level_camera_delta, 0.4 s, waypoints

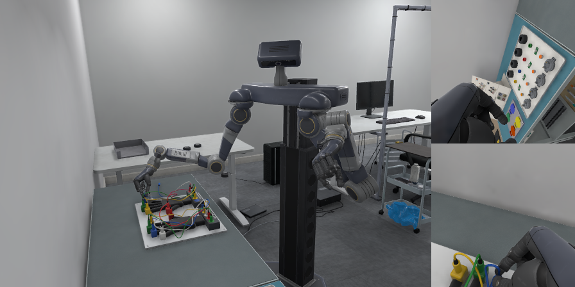R -376 614 1420, 17 86 -48, -94 0 -33, 0, tips 14 37 124, 16 52 126, 6 45 62, -10 42 56, -22 42 51. L 347 376 895, 23 77 -60, 93 0 36, 11, tips 15 -28 124, 15 -66 126, 6 -43 74, -10 -40 66, -22 -39 60. Base. Camera 1451, -1 25 97, 100 4 0

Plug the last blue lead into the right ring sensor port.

R501500500500500500508t502491500i499513499m500499511r500498508l500498506 L501501500500499501501t500499500i500500500m500500500r500500500l501500499 B500500500
